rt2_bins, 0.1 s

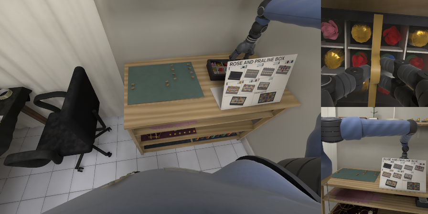R 858 -649 86, 2 4 -100, 10 99 4, 8, tips 0 -15 176, 15 16 178, -15 15 178. Base. Head -6 57. Camera 127 -16 717, 54 -5 -84, -10 -99 -1

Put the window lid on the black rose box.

0 128 128 128 128 128 128 255 128 128 128 128 128 128 128 128 128 128 128 128 128 128
